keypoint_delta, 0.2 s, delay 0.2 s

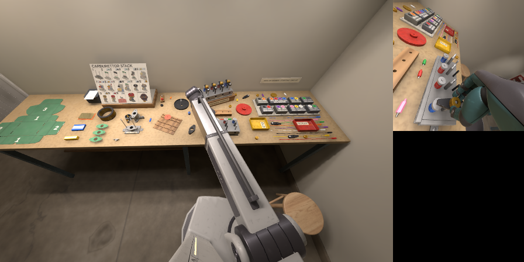R 88 700 591, 0 100 0, 92 0 -38, 17, tips 14 29 122, 24 60 122, 6 62 123, -8 29 64, -17 31 56. Base. Camera 1678, 0 82 58, 100 0 0

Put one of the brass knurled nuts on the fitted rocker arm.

R500500499491500489505501509t500498500i500502500m500502500r499500500l499500500 B500500500
